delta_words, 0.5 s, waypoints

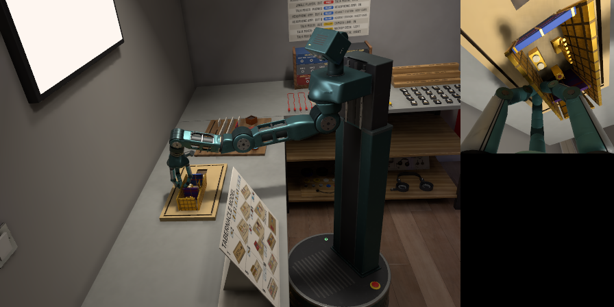R -320 917 1411, 0 98 -20, 40 -18 -90, 2, tips 0 -7 151, 12 7 153, -6 3 152. Base. Camera 992, -6 48 87, 99 11 0

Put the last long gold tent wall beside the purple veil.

R down 1 open 19t500487502i505503500m489506501 B500500500
